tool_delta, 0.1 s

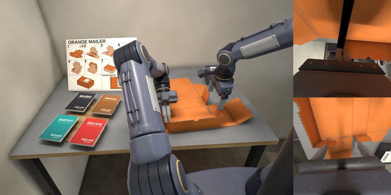R 269 494 668, -3 98 20, -10 -20 97, 100. L 54 545 597, 9 65 -76, 99 -1 10, 2. Base. Camera 596, -4 58 82, 100 6 0

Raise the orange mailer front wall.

R500499504500500500501 L501499502501499500528 B500500500
